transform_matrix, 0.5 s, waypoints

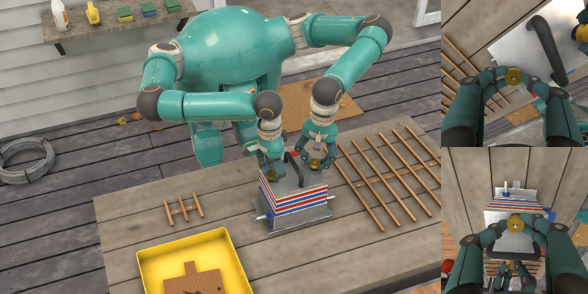R 559 -63 168, 1 6 -100, -99 -11 -1, 20, tips 0 -19 145, 12 17 146, -12 18 146. L 556 62 167, 0 -6 -100, -58 -81 5, 19, tips 0 18 145, 12 -19 146, -12 -17 146. Base. Camera 1437 -438 1146, -71 19 -68, 31 95 -5
right matrix: 0.115 -0.993 0.007 0.559 -0.991 -0.115 0.063 -0.063 -0.061 -0.014 -0.998 0.168; gripper: 0.020; thumb: 0.000 -0.019 0.145; index: 0.012 0.017 0.146; middle: -0.012 0.018 0.146
left matrix: 0.811 -0.584 -0.002 0.556 -0.584 -0.810 -0.059 0.062 0.033 0.049 -0.998 0.167; gripper: 0.019; thumb: 0.000 0.018 0.145; index: 0.012 -0.019 0.146; middle: -0.012 -0.017 0.146
base: 0.000 0.000 0.000

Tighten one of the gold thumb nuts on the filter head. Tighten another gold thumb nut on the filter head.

right matrix: -0.838 -0.545 0.004 0.557 -0.544 0.837 0.059 -0.063 -0.036 0.048 -0.998 0.169; gripper: 0.005; thumb: 0.000 0.000 0.137; index: 0.012 0.004 0.141; middle: -0.012 0.003 0.140
left matrix: -0.029 -1.000 0.005 0.556 -0.998 0.029 -0.064 0.063 0.064 -0.007 -0.998 0.167; gripper: 0.004; thumb: 0.000 -0.008 0.132; index: 0.012 0.002 0.137; middle: -0.012 0.002 0.138
